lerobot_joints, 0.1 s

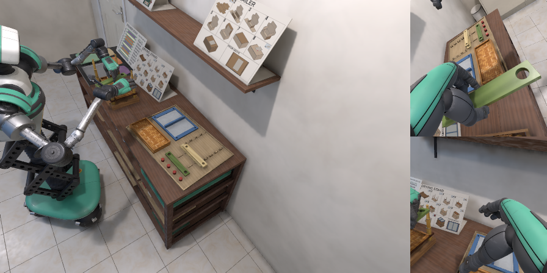R joints 64 51 -45 110 -100 47 -150, 530 -55 393, 11 64 -76, 84 36 41, 96, tips 15 -12 123, 21 106 124, 4 106 125, -13 107 122, -28 104 102. L joints 48 38 -17 107 74 -98 -17, 478 175 306, -2 -1 -100, -52 85 0, 19, tips 14 -24 124, 14 -69 125, 6 -46 62, -10 -42 56, -22 -41 51. Torso joints 299. Base. Camera 499 -1195 1191, 32 61 -72, 93 -34 12
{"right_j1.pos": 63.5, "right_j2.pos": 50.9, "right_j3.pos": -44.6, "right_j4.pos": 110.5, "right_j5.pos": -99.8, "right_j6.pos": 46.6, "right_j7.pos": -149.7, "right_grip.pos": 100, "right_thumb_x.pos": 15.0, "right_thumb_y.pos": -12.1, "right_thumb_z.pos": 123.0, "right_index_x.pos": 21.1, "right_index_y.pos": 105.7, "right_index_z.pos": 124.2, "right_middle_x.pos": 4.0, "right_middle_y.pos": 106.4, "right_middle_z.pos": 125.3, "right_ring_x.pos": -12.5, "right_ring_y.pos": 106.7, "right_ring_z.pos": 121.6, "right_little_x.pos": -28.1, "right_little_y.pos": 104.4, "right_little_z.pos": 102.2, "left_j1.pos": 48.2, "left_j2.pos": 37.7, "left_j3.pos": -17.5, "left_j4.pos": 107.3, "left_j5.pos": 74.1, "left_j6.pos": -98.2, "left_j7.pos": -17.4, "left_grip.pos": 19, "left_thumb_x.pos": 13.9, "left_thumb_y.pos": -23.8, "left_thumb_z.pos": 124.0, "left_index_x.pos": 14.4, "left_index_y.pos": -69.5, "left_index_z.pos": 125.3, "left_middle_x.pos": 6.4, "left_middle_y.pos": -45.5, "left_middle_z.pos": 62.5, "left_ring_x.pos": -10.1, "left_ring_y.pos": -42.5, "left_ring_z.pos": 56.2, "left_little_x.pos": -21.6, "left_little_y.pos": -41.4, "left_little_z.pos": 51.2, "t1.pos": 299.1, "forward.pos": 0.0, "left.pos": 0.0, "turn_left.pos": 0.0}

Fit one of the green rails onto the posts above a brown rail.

{"right_j1.pos": 63.5, "right_j2.pos": 50.8, "right_j3.pos": -44.6, "right_j4.pos": 110.3, "right_j5.pos": -99.6, "right_j6.pos": 46.6, "right_j7.pos": -149.9, "right_grip.pos": 100, "right_thumb_x.pos": 14.9, "right_thumb_y.pos": -12.0, "right_thumb_z.pos": 123.1, "right_index_x.pos": 21.1, "right_index_y.pos": 105.6, "right_index_z.pos": 124.3, "right_middle_x.pos": 3.9, "right_middle_y.pos": 106.3, "right_middle_z.pos": 125.3, "right_ring_x.pos": -12.6, "right_ring_y.pos": 106.7, "right_ring_z.pos": 121.6, "right_little_x.pos": -28.2, "right_little_y.pos": 104.3, "right_little_z.pos": 102.2, "left_j1.pos": 48.3, "left_j2.pos": 37.6, "left_j3.pos": -17.6, "left_j4.pos": 107.1, "left_j5.pos": 74.0, "left_j6.pos": -98.2, "left_j7.pos": -17.5, "left_grip.pos": 3, "left_thumb_x.pos": 14.5, "left_thumb_y.pos": -36.8, "left_thumb_z.pos": 121.1, "left_index_x.pos": 17.0, "left_index_y.pos": -55.8, "left_index_z.pos": 121.8, "left_middle_x.pos": 6.4, "left_middle_y.pos": -45.5, "left_middle_z.pos": 62.4, "left_ring_x.pos": -10.5, "left_ring_y.pos": -42.0, "left_ring_z.pos": 55.7, "left_little_x.pos": -21.2, "left_little_y.pos": -41.4, "left_little_z.pos": 51.2, "t1.pos": 299.1, "forward.pos": -11.6, "left.pos": 49.0, "turn_left.pos": -1.3}
